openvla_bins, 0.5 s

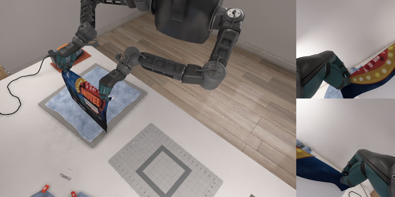R -420 -151 992, -32 83 45, -58 21 -79, 0, tips 16 36 125, 21 51 126, 4 50 126, -13 47 122. L -199 -9 883, -31 84 45, 58 -22 79, 0, tips 15 -37 124, 21 -52 125, 4 -53 125, -13 -47 122. Base. Camera 986, 1 -64 -77

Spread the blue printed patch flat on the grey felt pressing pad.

53 98 149 129 126 125 0 128 128 128 128 128 128 128 128 128 128 128 128 55 96 151 129 125 126 0 128 128 128 128 128 128 128 128 128 128 128 128 128 128 128
